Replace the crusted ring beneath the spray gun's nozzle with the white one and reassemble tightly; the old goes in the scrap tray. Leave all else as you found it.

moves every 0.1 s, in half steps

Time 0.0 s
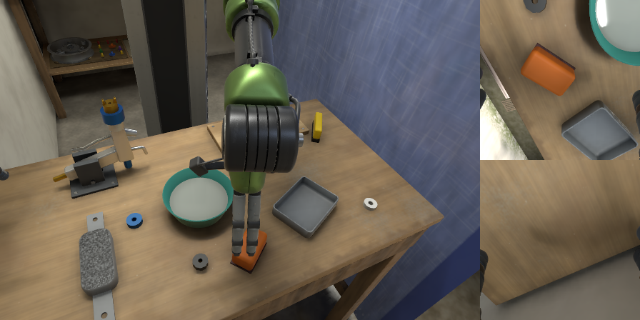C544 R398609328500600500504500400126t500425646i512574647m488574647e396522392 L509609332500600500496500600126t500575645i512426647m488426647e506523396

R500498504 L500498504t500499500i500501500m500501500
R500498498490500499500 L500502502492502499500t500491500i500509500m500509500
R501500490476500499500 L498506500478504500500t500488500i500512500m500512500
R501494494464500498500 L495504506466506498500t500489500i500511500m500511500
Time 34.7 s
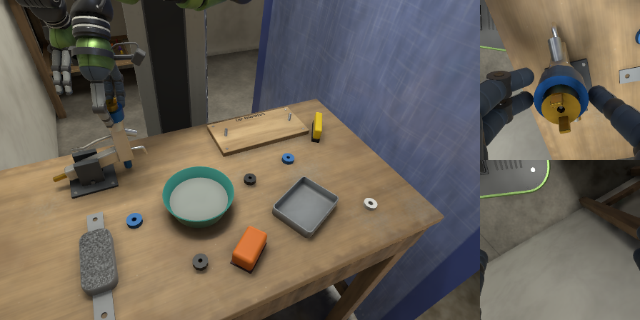C544 R394613439500598482503482402126t500425646i512574647m488574647e391531514 L440595381501600501509501400048t500534645i512469647m488469647e500549458

L502498500498622502500t500495500i500505500m500505500
L500498498498588502500t500499500i500506500m500505500
L500498498m500505500
Lt500499500i500501500m500501500
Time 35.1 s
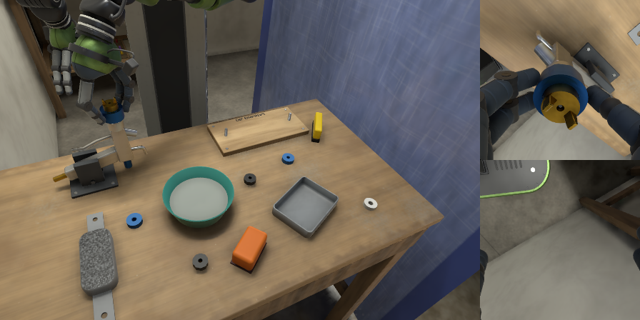C544 R394613439500598482503482402126t500425646i512574647m488574647e391531514 L440595381500600500453500412039t500531646i512474647m488475647e504550461

L502500500500496500500t500487497i500510497m500509498
L502500500500456500500t500475491i500519493m500518494
L502500500500414500500t500468486i500526490m500525490
L502500500500384500500
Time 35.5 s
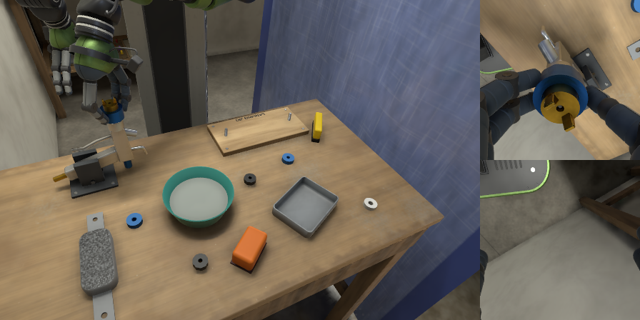C544 R394613439500598482503482402126t500425646i512574647m488574647e391531514 L440595381500600501473501404034t500528645i512476646m488476646e503550461

L502498500498372500500t500469486i500526490m500526490
L502498502498368500500t500469487
L502498502498368498500
L502498500500368498500
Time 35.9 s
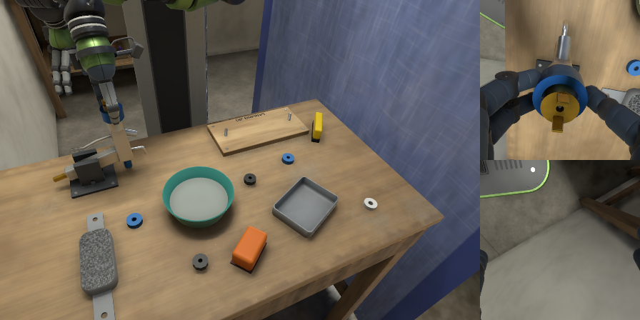C544 R394613439500598482503482402126t500425646i512574647m488574647e391531514 L440595381499600501557501418034t500527644i512476646m488476646e495549454

L502498502500376498500t500476491i500520493m500520493
L502498502498412498500t500492498i500507498m500507498
L502498502498460498500t500501500i500499500m500499500
L502498502500528500500t500502500i500498500m500498500
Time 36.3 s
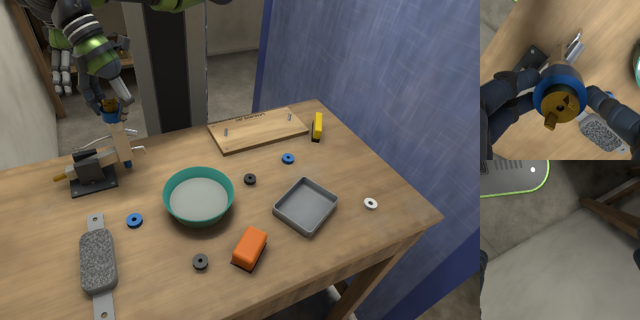C544 R394613439501598482503482402126t500425646i512574647m488574647e391531514 L440595381500600500587500451038t500529645i512474647m488474646e488547447

L502498502500582500500t500503500i500497500m500497500
L502498502500616500500t500503500i500497500m500496500
L502498502500628500500t500505500i500494500m500493500
L502498500500630500500t500504501m500495500
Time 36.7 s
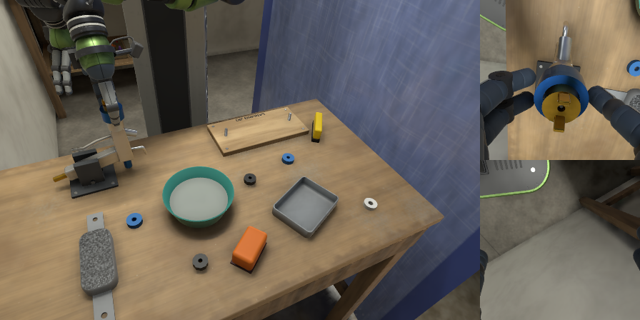C544 R394613439500598482503482402126t500425646i512574647m488574647e391531514 L440595381500600501538501408047t500534645i512470647m488469647e495549454

L502500500498630502500t500497501i500505500m500505500
L502500500498632502500i500505500m500505500
L502498500498624502500t500495500i500505500m500505500
L502496498498586502500t500499500i500505500m500505500
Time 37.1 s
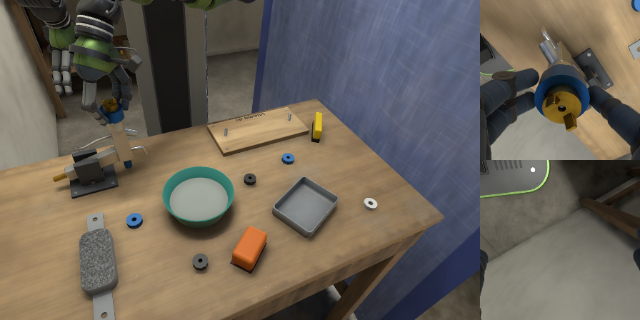C544 R394613439500598482503482402126t500425646i512574647m488574647e391531514 L440595381501600501464501407040t500531646i512474647m488474647e503550461

L500498498498544502500t500501500i500505500m500505500
Lt500499500i500501500m500501500
Lt500487496i500509497m500509497
Lt500475491i500519493m500518494
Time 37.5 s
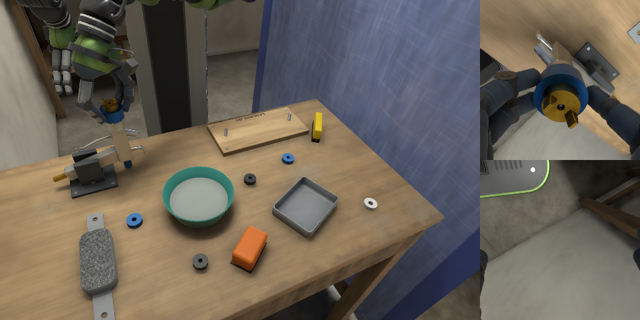C544 R394613439500598482503482402126t500425646i512574647m488574647e391531514 L440595381500600500453500412037t500530645i512475647m488475647e504550462

L502500498500494500500t500468486i500526490m500525490
L502498500500456500500
L502498500500414500500i500526490m500526490
L502498502500384500500t500470488
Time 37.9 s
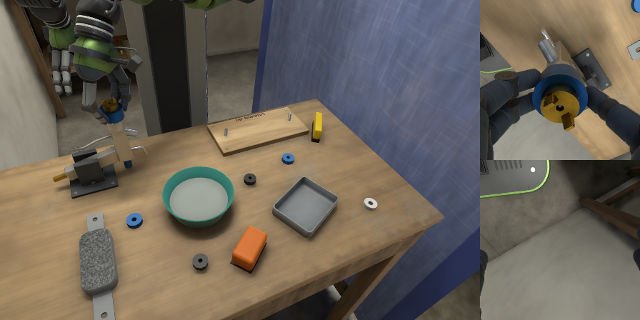C544 R394613439500598482503482402126t500425646i512574647m488574647e391531514 L440595381500600501482501402034t500527644i512476646m488476646e503550460

L502498500498372500500m500525491
L502498500498368500500
L502498500498368498500
L502498500498368498500
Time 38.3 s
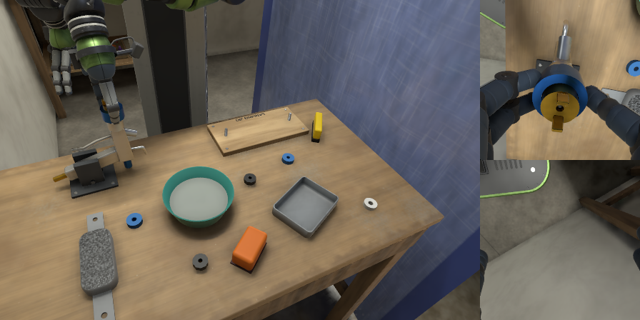C544 R394613439500598482503482402126t500425646i512574647m488574647e391531514 L440595381499600501548501413034t500527644i512476646m488476646e495549454

L502498500500376498500
L502494502500412498500
L502490502
L502490502
